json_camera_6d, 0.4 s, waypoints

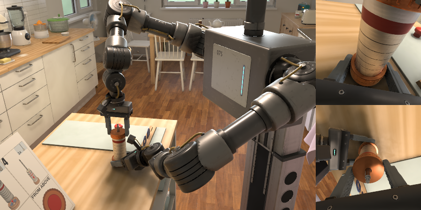R -150 102 1142, 2 91 41, -97 -7 21, 59. L -148 215 1193, -70 17 69, 62 -33 71, 65. Base. Camera 696, -2 -91 -41
{"right": {"position": [-0.150, 0.102, 1.142], "rotation": [-0.225, 0.403, -0.887, -0.974, -0.075, 0.214], "gripper": 0.059}, "left": {"position": [-0.148, 0.215, 1.193], "rotation": [-0.353, -0.927, -0.127, 0.617, -0.333, 0.713], "gripper": 0.065}, "base": [0.000, 0.000, 0.000]}

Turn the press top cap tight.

{"right": {"position": [-0.150, 0.102, 1.143], "rotation": [-0.891, 0.204, -0.405, -0.453, -0.356, 0.817], "gripper": 0.055}, "left": {"position": [-0.148, 0.214, 1.193], "rotation": [-0.352, -0.927, -0.129, 0.616, -0.333, 0.714], "gripper": 0.055}, "base": [0.000, 0.000, 0.000]}
